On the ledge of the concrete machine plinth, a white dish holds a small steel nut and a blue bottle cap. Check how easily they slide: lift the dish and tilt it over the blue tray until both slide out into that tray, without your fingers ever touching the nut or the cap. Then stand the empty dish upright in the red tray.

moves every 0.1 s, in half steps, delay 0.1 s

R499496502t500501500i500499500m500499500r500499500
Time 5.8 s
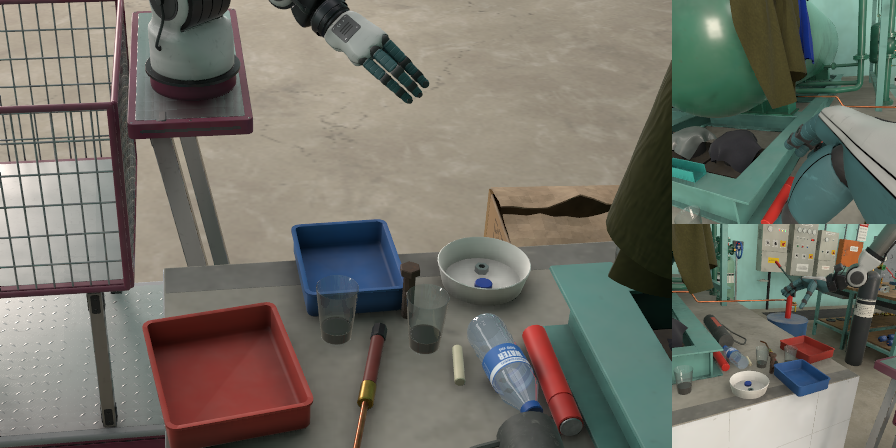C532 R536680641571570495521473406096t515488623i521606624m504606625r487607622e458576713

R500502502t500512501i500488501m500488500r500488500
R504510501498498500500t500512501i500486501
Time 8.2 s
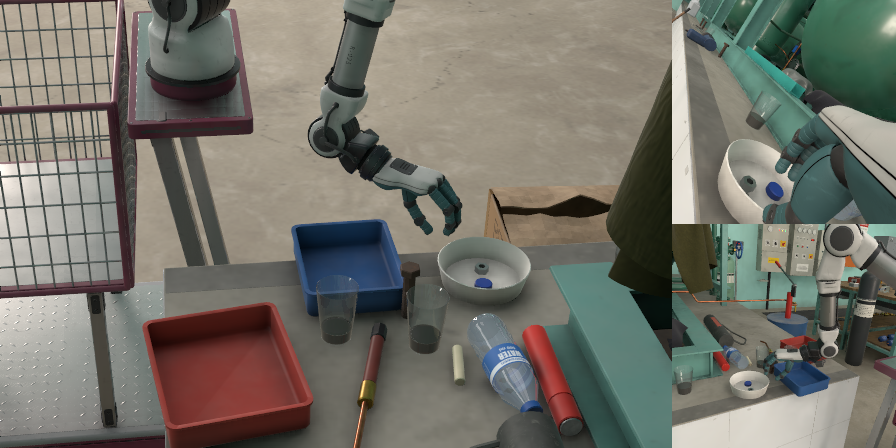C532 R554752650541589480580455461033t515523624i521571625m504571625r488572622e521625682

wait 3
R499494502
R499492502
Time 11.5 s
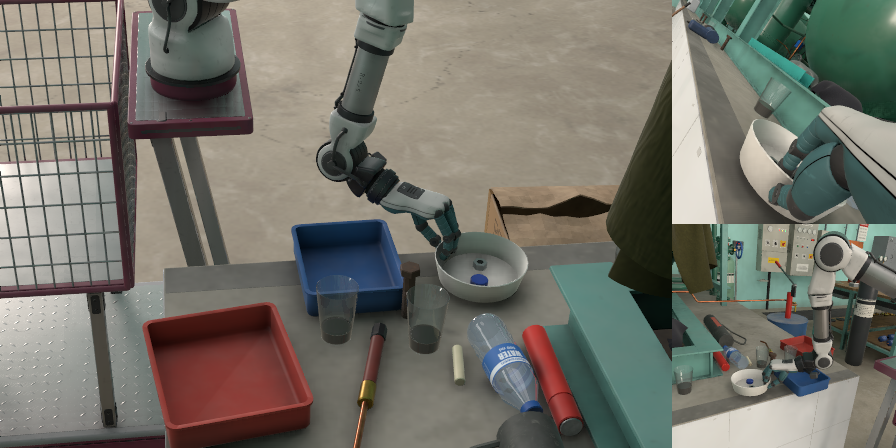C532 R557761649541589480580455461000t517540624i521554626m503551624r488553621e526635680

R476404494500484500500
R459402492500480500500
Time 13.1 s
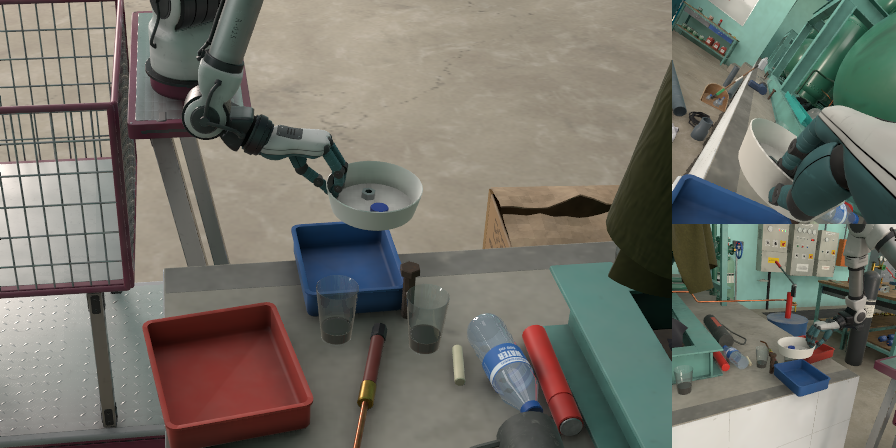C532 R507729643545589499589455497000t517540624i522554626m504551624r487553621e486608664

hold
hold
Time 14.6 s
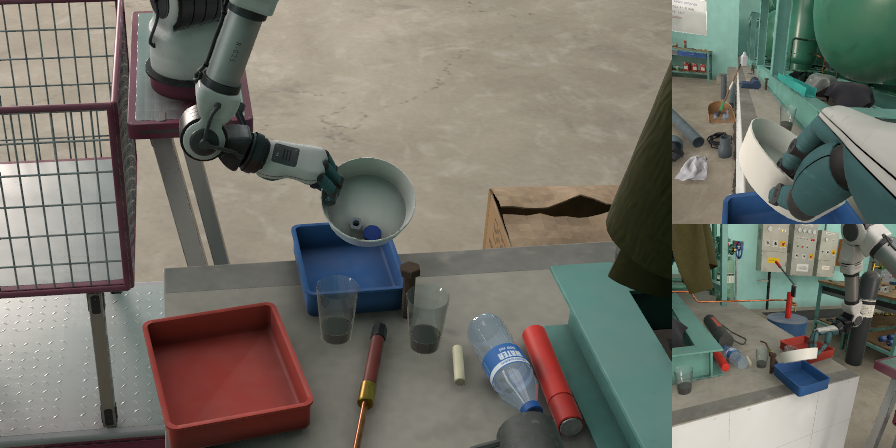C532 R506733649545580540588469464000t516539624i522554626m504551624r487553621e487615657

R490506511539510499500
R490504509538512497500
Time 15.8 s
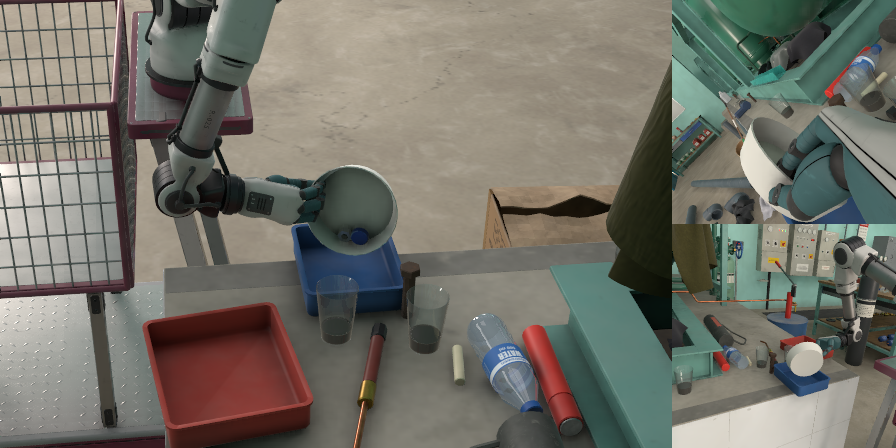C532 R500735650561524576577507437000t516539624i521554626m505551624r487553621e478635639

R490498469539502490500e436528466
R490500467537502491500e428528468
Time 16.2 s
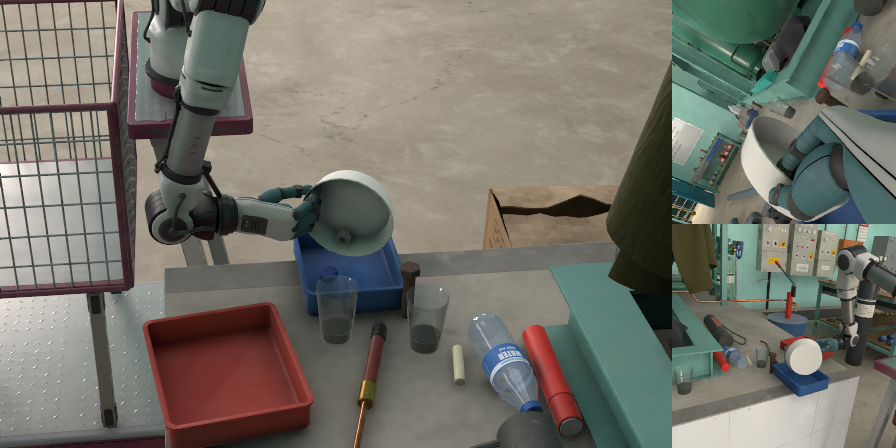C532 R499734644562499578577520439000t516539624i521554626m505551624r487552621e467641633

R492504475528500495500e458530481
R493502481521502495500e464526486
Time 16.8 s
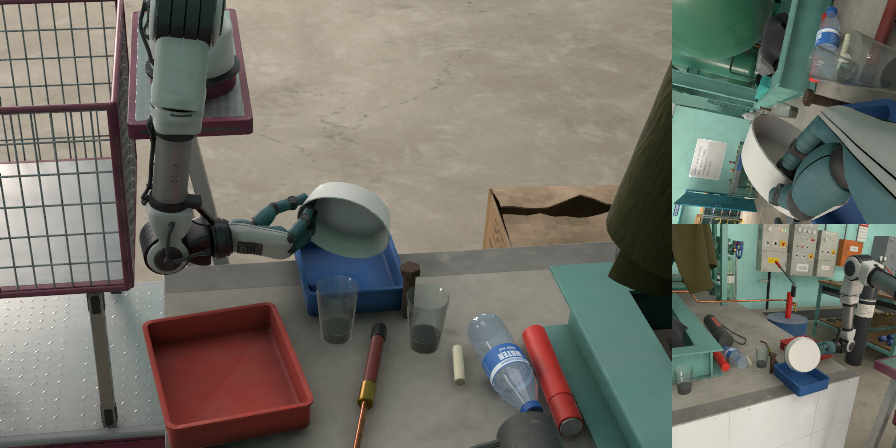C532 R497735637562475574578531445000t516539624i521554626m505551624r487552621e453648628

hold
hold
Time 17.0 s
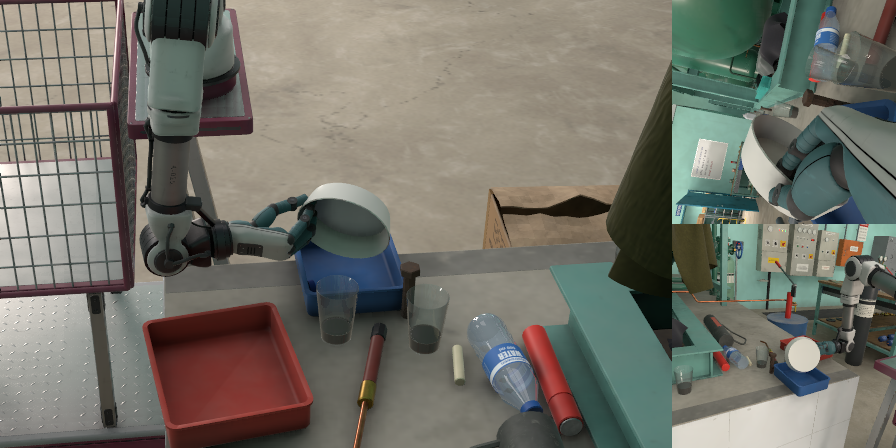C532 R497735637562475574578531446000t516539624i521554626m505551624r487552621e452649627

hold
R495484497496500501500
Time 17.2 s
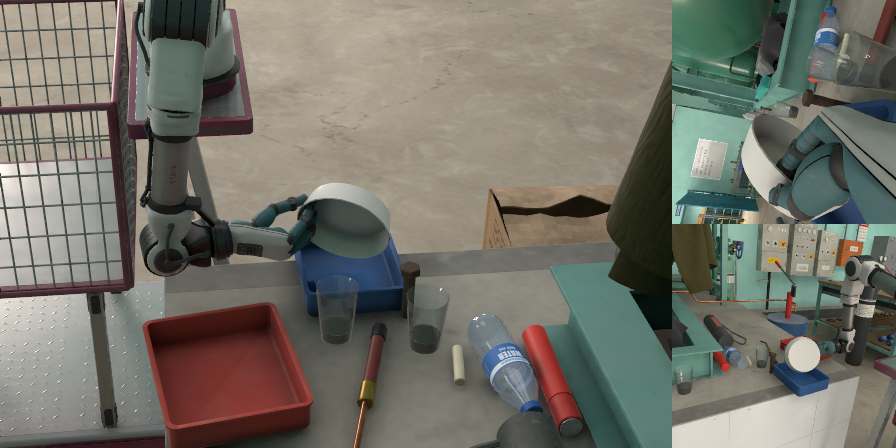C532 R497735637562475574578531446000t516539624i521554626m505551624r487552621e452649627

R491468490490502502500
R483450482481504507500
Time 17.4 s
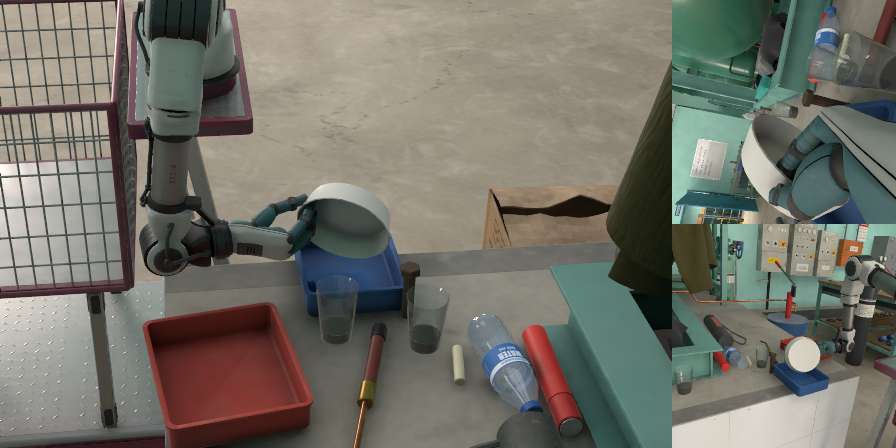C532 R497734637562476575578531445000t516539624i521554626m505551624r487552621e452648628

R477438473472504511500t498534482m499494497r502495498
R472434464465504515500
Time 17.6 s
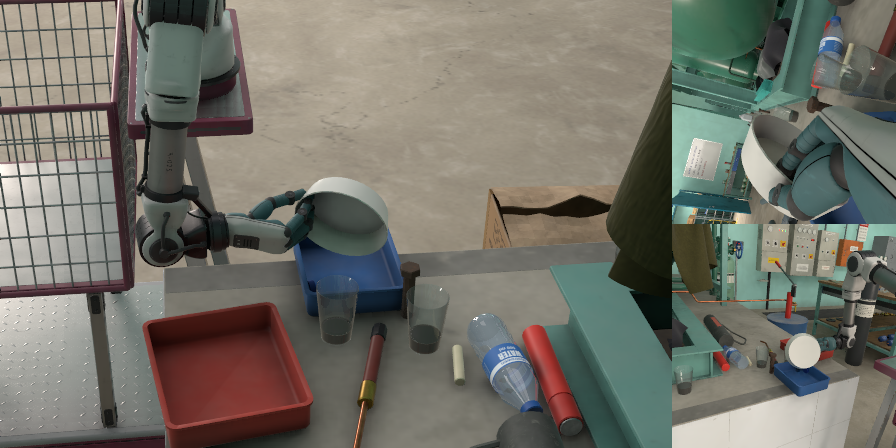C532 R496730635564482575576529442000t516539624i521554626m505551624r487552621e452642630

R469440458465504515500
R466446453465506515500i497474486r500496499
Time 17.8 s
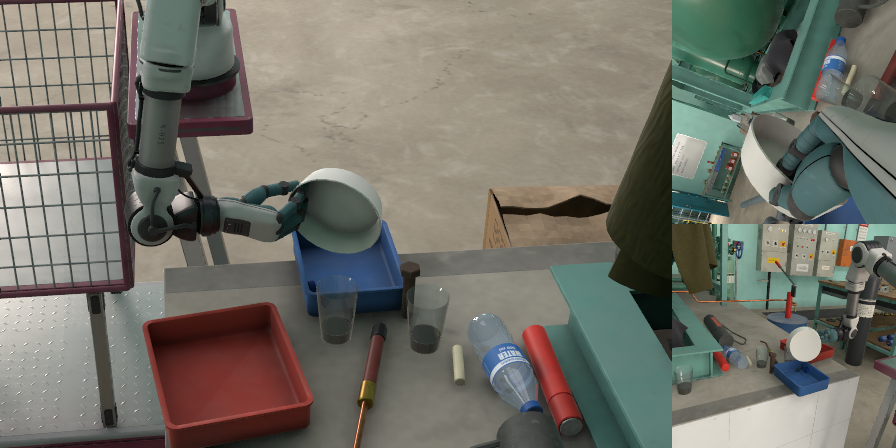C532 R493724631565495576574526438000t516539624i521554626m504551624r488553621e452632634

R462452448463506515500
R462462446463506515500
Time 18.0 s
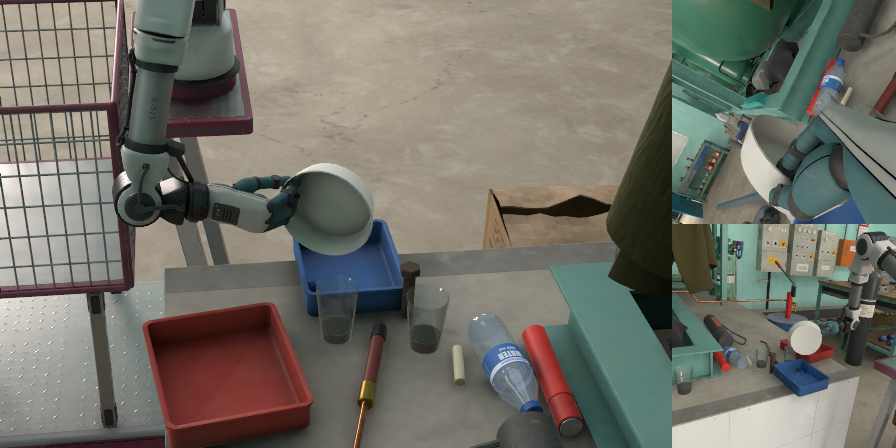C532 R490719626567508574571522434000t516539624i521554626m504551624r488553621e451624638

R462472448465504515500r501494498
R462478446463506515500
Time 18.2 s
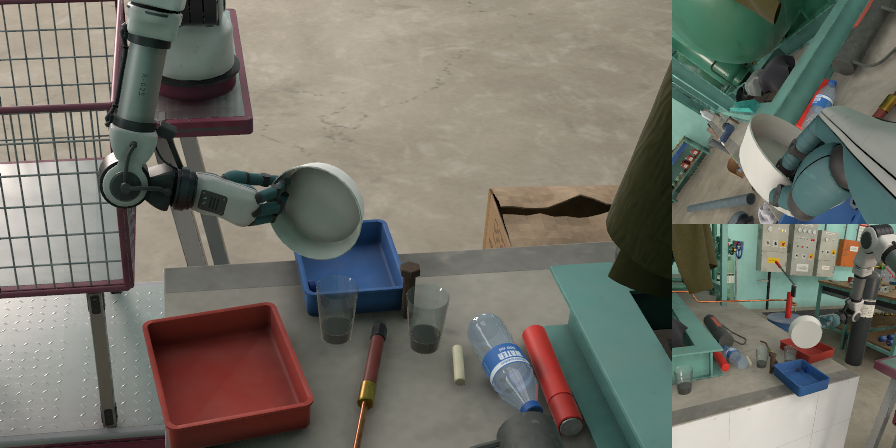C532 R486716620567522571569517429000t516539624i522553626m504551624r487553622e450619642

R461482444463506515500
R459490444463506515500
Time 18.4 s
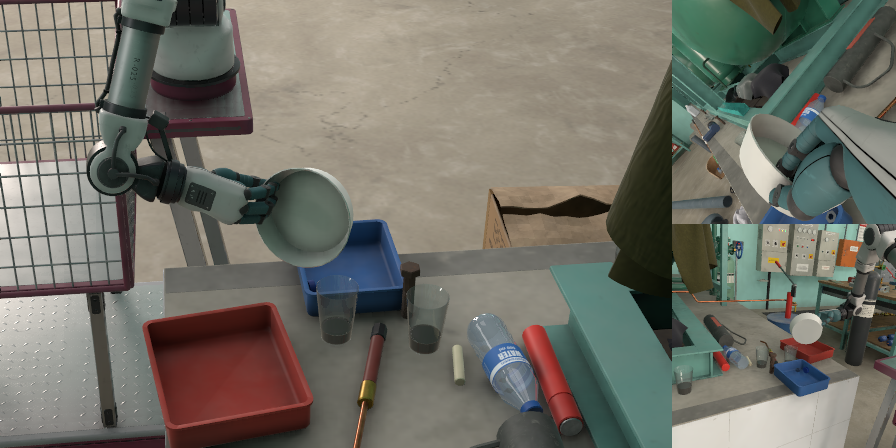C532 R482714614567535566567511426000t516539624i522553626m504551624r488553622e449615644

R462496446463504515500
R462504448463506515500
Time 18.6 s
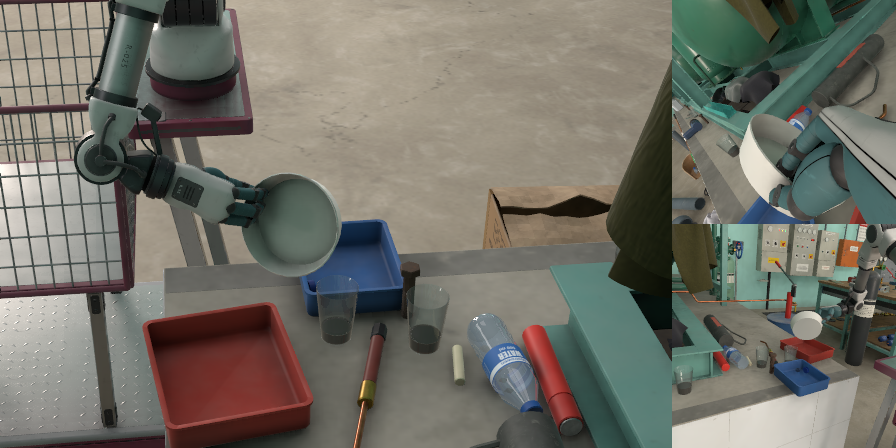C532 R478714608566547559565505424000t516539624i522553626m504551624r488553622e448613646

R465508451463506515500
R466516455463506515500
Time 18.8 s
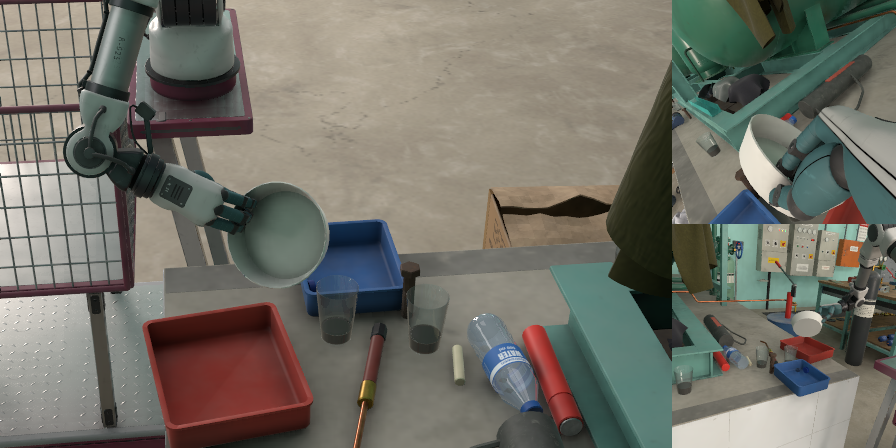C532 R475715602564558551563498423000t516539624i522553626m504551624r488553622e448612647

R469520456463506515500
R471526460463506515500
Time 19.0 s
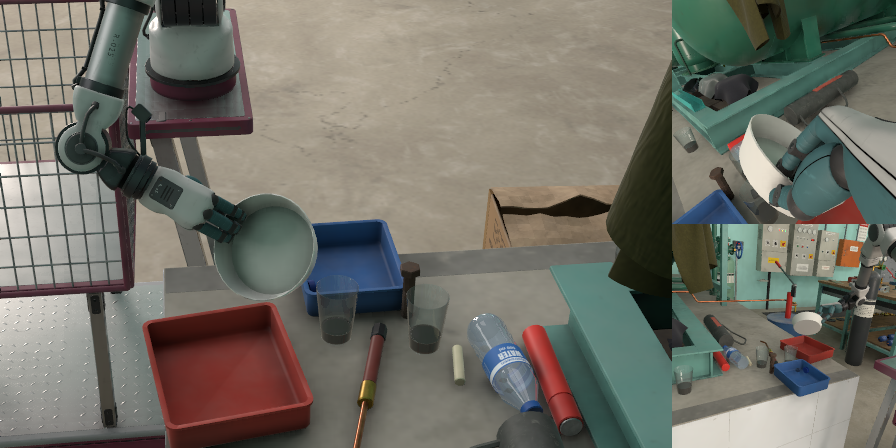C532 R471717596561568541562492422000t516539624i522553626m504551624r488553622e447612647

R474530463463506515500
R478536468463506515500
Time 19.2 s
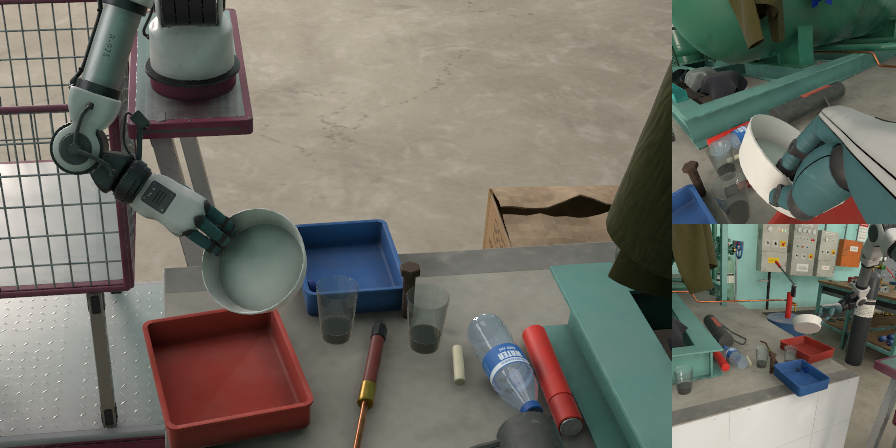C532 R468720591558576530561485422000t516539624i522553626m504551624r488553622e447612646

R481540474463506517500
R483544480463506517500
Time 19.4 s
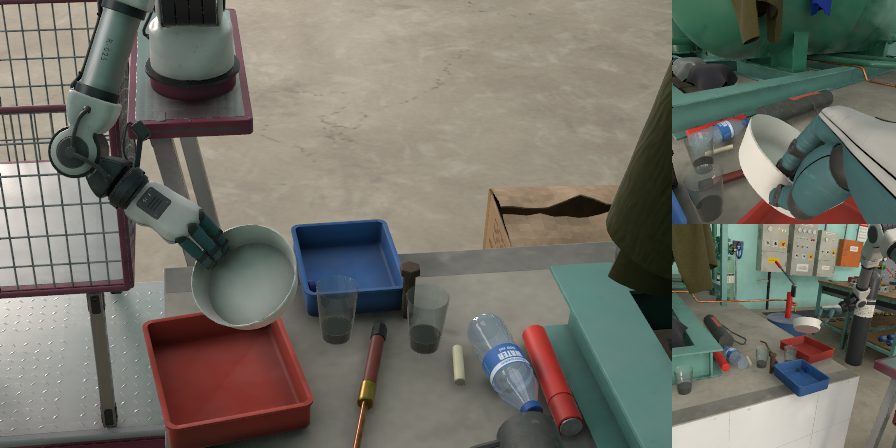C532 R466725587554582519561478424000t516539624i522553626m504551624r488553622e447614646

R485546481463506515500
R488550484461506516500
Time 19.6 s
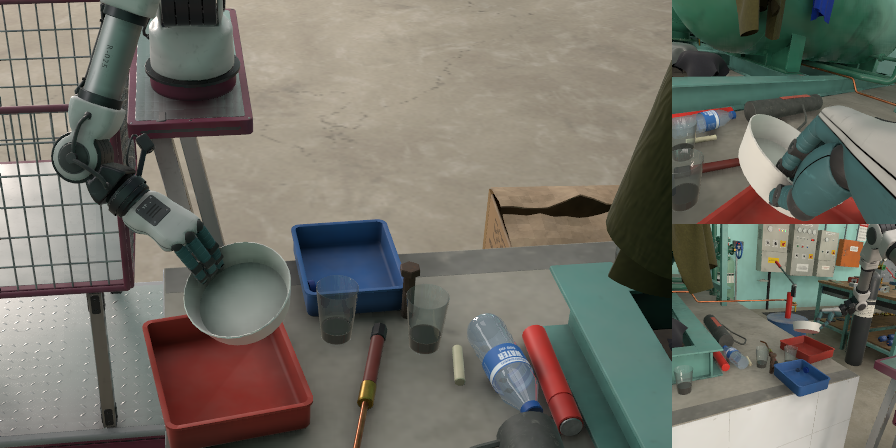C532 R464730584548587507561472426000t516539624i522553626m504551624r488553622e447615645

R489554488461506516500
R492562492463504515500
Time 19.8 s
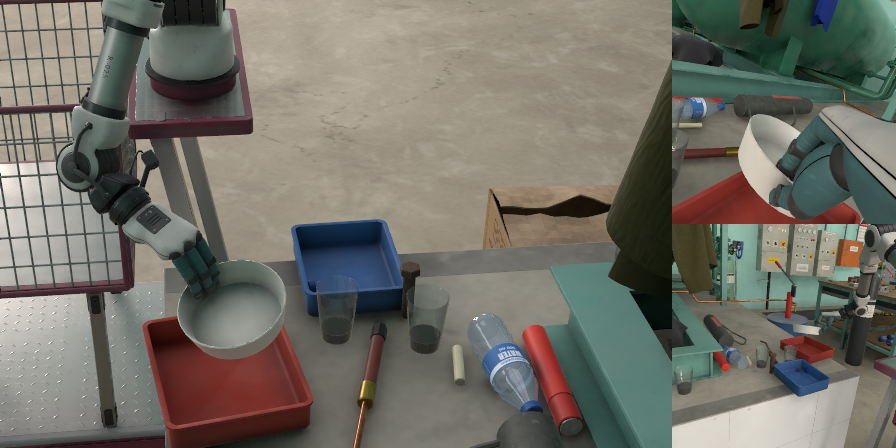C532 R462735582543590493561465429000t516539624i522553625m504551624r488553622e447618642

R492574492465504515500r501493497
R494586493476504510500
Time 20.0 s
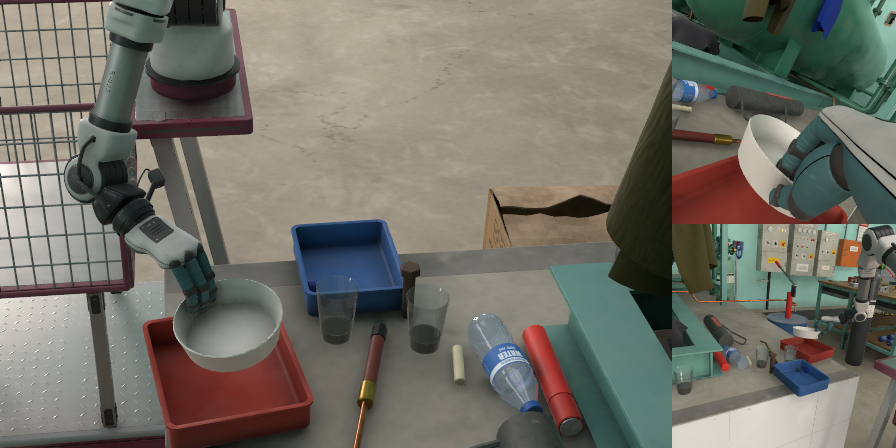C532 R461742580538590480562459433000t516539624i522553625m504551624r488553622e448622639

R495592495485504506500
R495576497493502504500
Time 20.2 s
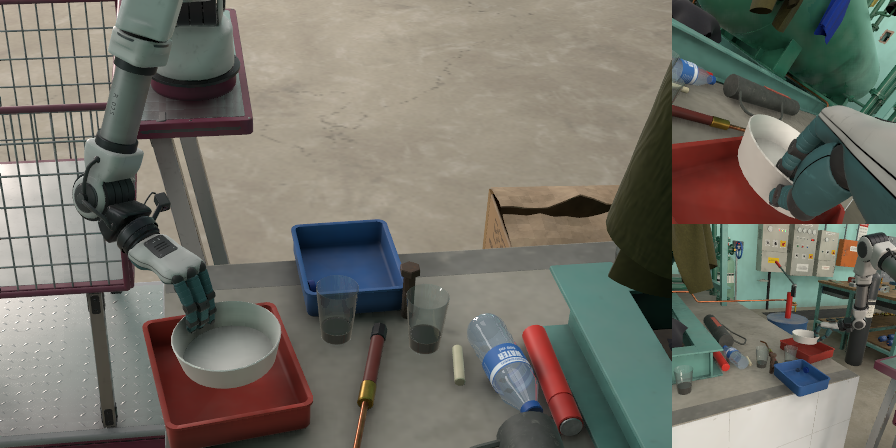C532 R461751579534590471563456436000t516539624i522553625m504551624r488553622e448629635

R498550500
R499526502
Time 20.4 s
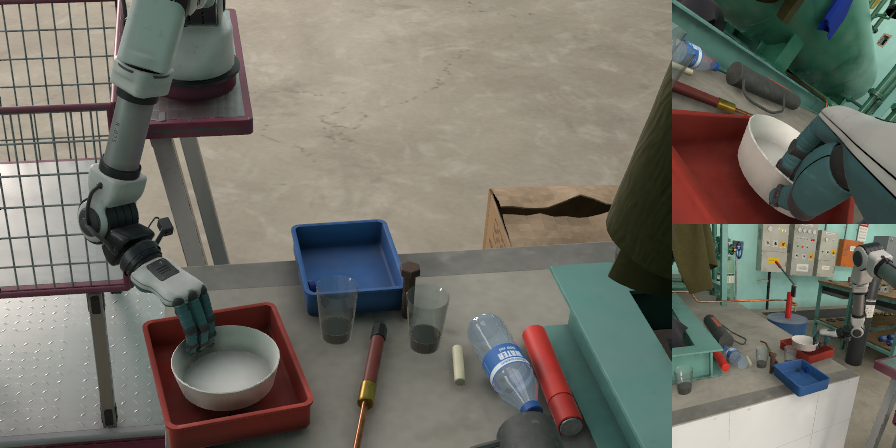C532 R460760578532589469563455437000t516539624i522553625m504551624r488553622e448638631

R499514502
hold
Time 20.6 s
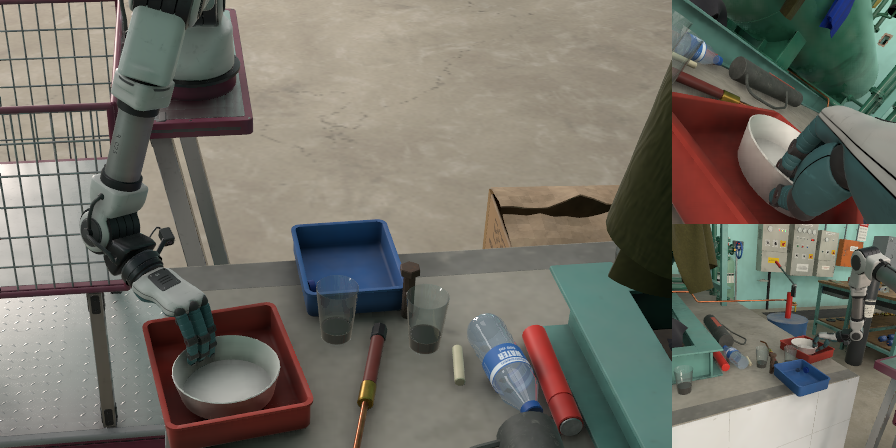C532 R460764578532589468563455437000t516539624i522553625m504551624r488553622e448641630

hold
hold
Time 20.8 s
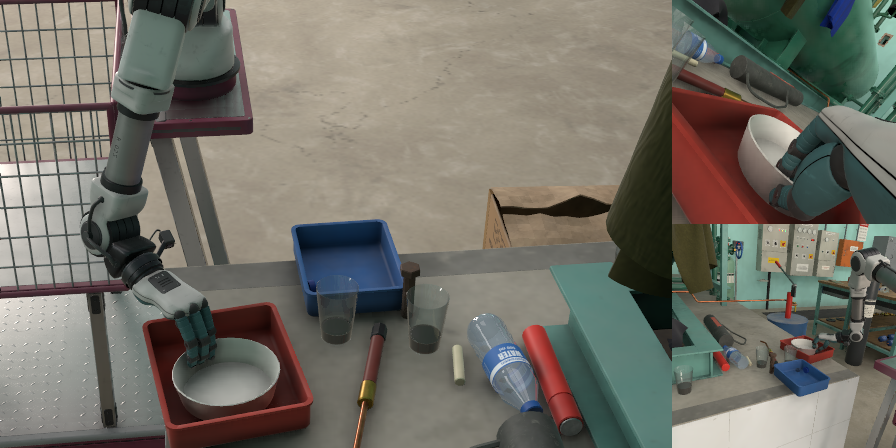C532 R460764578532589468563455437000t516539624i522553625m504551624r488553622e448641630

Rt499519492i498487494m500497498r500496498
R499494502t500501500i500499500m500499500r500499500
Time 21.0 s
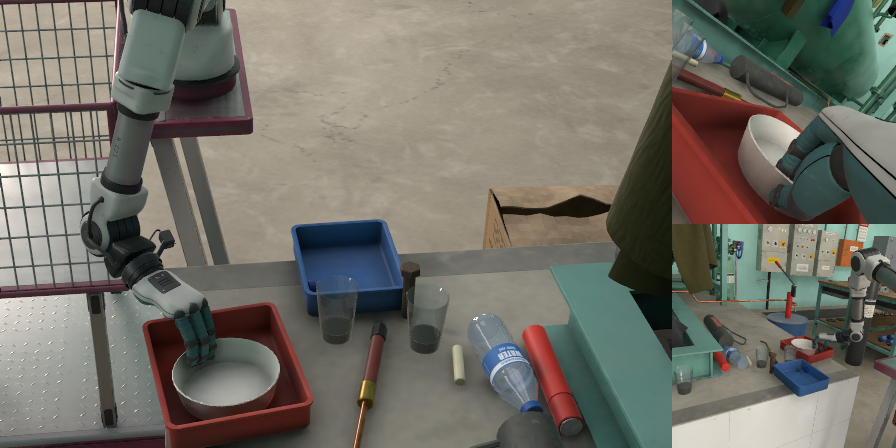C532 R460764578532589468563455437000t516539624i522553625m504551624r488553622e448641630

R497490503t500498500i501502500m500502500r500502500
R497482503t500496500i501504500m500504500r500505500
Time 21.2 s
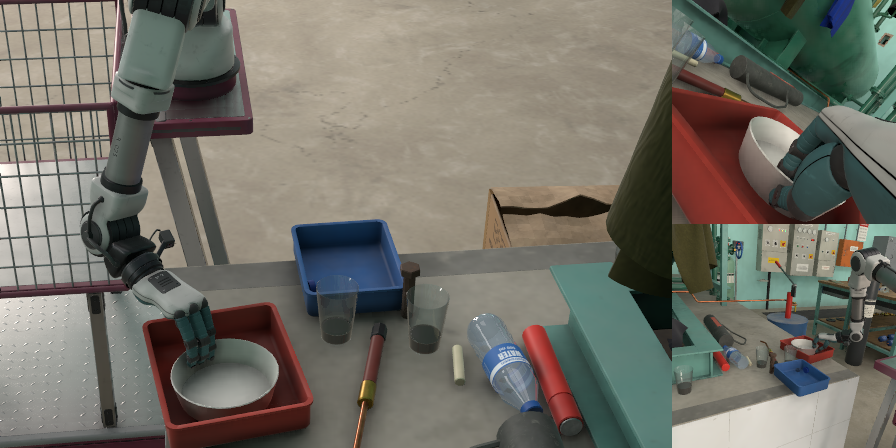C532 R460764578532589468563455437000t516538624i520554626m504551624r488553622e448641630

R493468506t499491499i500513500m500513500r500512500
R490454511t499477499i501526499m500520501r500522500
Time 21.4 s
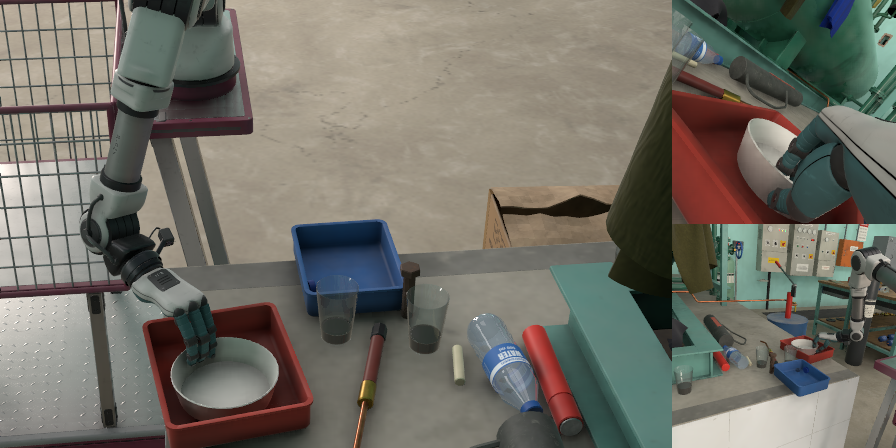C532 R460763578532589468563455437004t516535624i522556626m504553624r488555622e448640630

R485438514t500475500i500525499m500523501r500525499
R483426515t500483500m500517501r500517499
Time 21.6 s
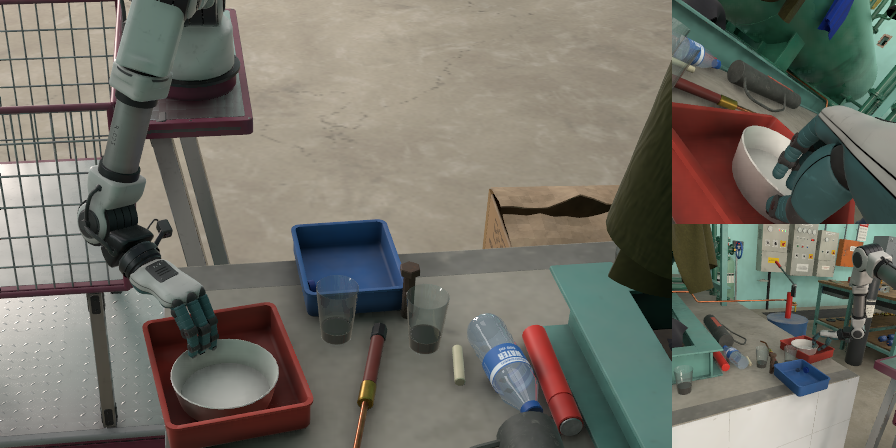C532 R459759579532589468563455437025t515526624i522569626m504565625r488567623e448636632

R480418519m500512500r500509499
R480416519i499501500
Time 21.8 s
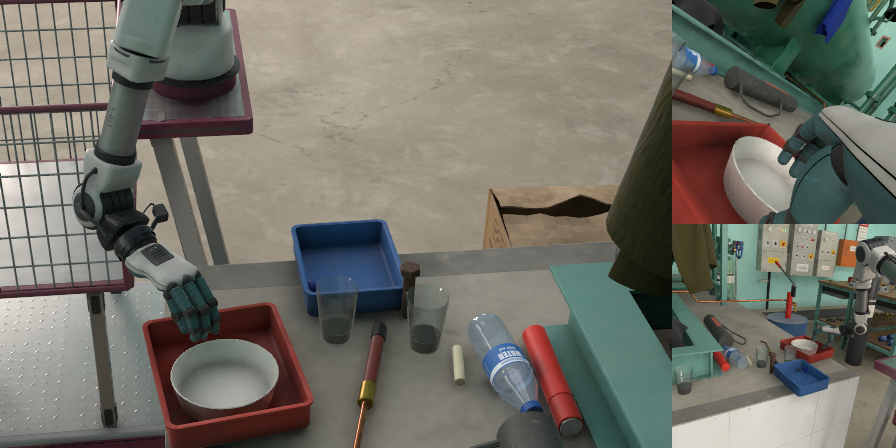C532 R458752581532589468563455437055t515511624i522583625m504578625r488582622e447630635

R482428519
R482438517
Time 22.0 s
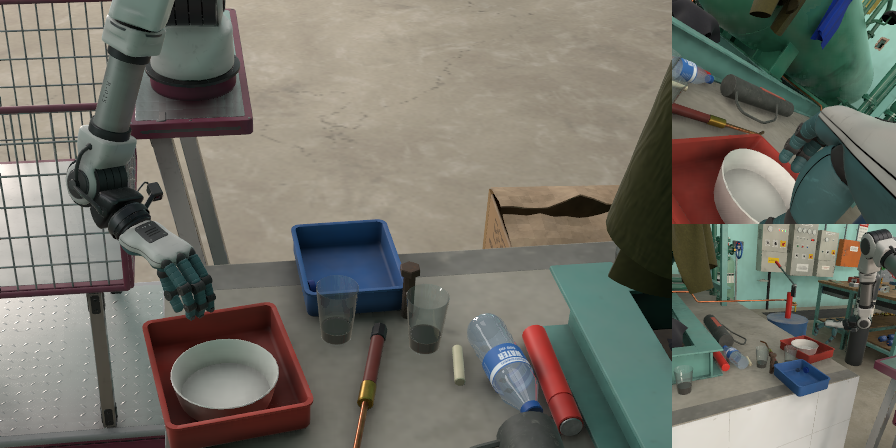C532 R456743583532589468563455437059t515509624i521584625m504584625r488585621e447622639

R483450515
R488460511
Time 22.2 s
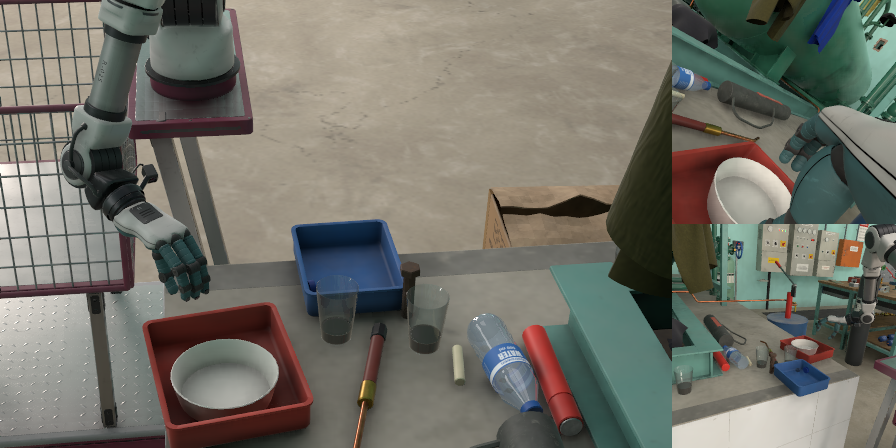C532 R454737584532589468563455437060t515509624i521584625m504584625r488585621e446617643

R492472508
R493482506
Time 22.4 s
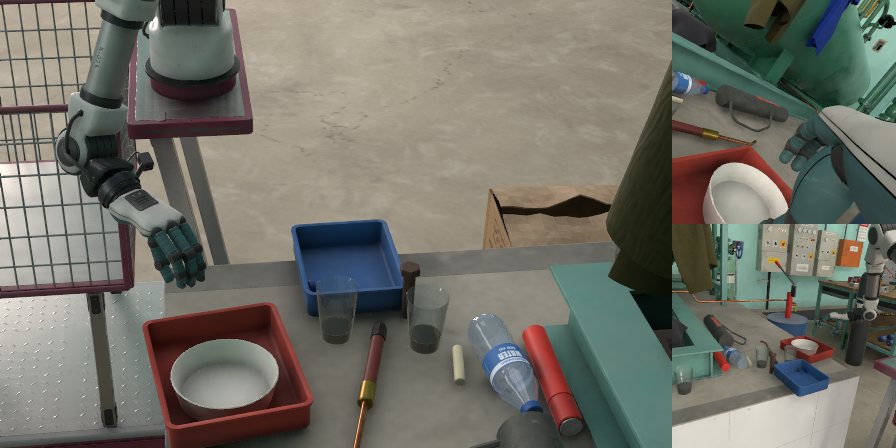C532 R453733586532589468563455437060t515509624i521584625m504584625r488585621e445614646

R495492503
hold
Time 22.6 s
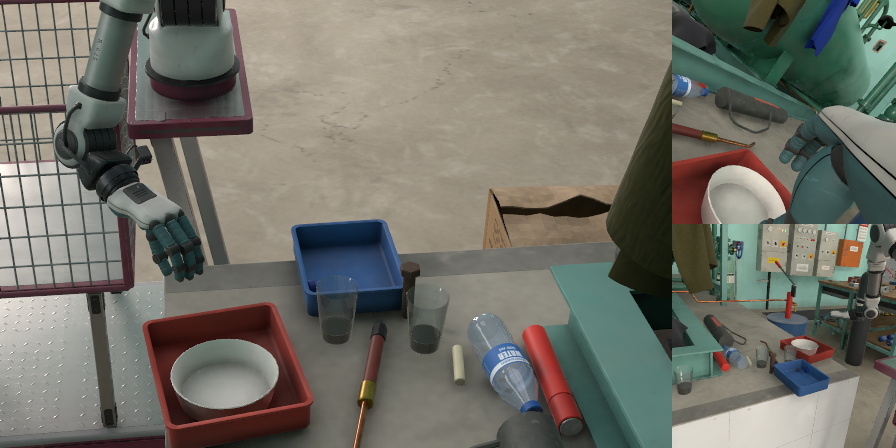C532 R452731586532589468563455437060t515509624i521584625m504584625r488585621e445612647

hold
hold
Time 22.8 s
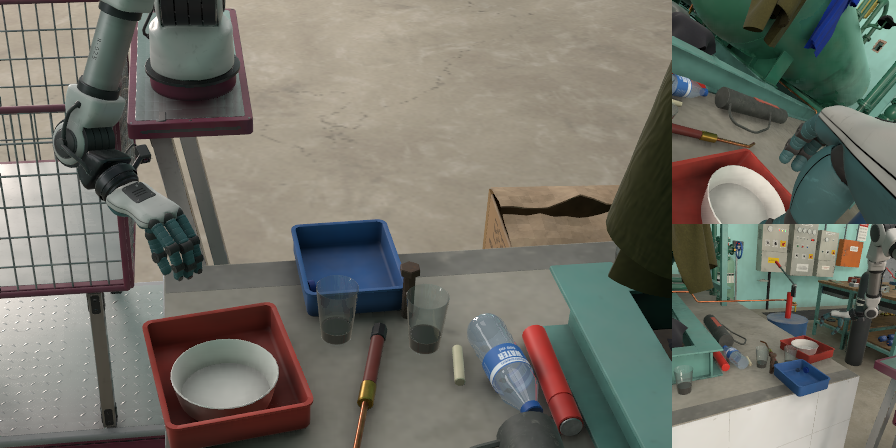C532 R452731586532589468563455437060t515509624i521584625m504584625r488585621e445612647

hold
hold
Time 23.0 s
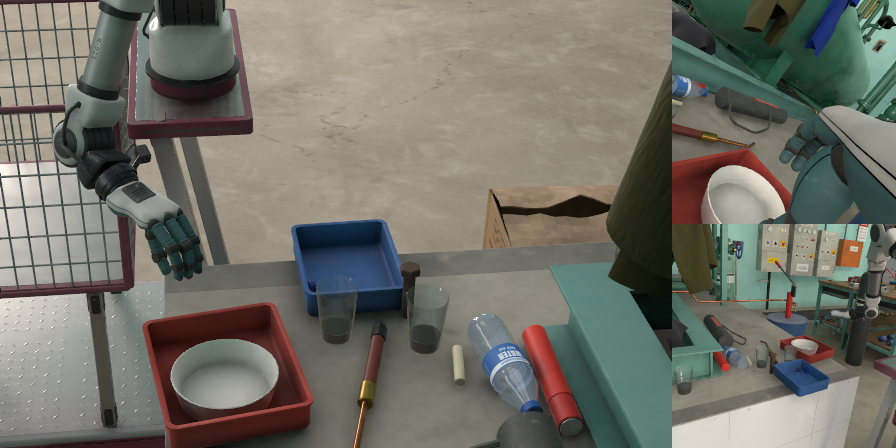C532 R452731586532589468563455437060t515509624i521584625m504584625r488585621e445612647

hold
hold
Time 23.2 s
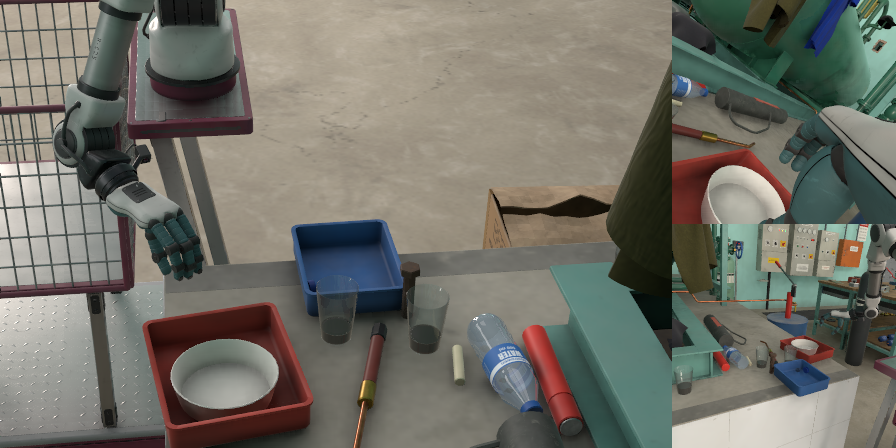C532 R452731586532589468563455437060t515509624i521584625m504584625r488585621e445612647

hold
hold
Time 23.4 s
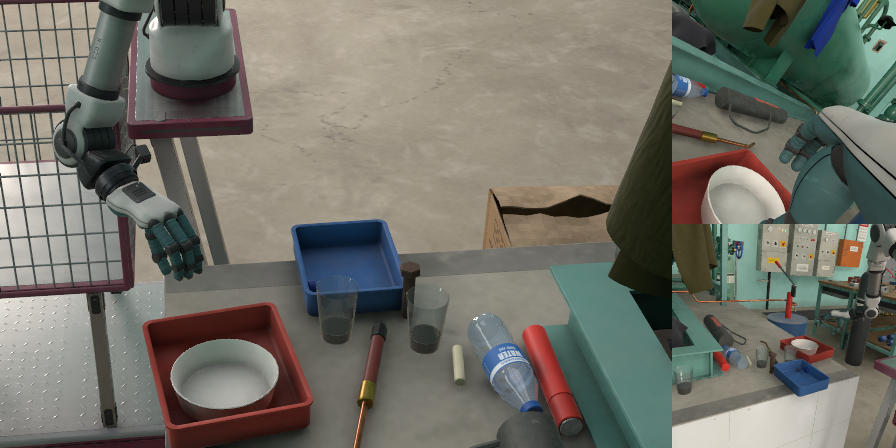C532 R452731586532589468563455437060t515509624i521584625m504584625r488585621e445612647

done
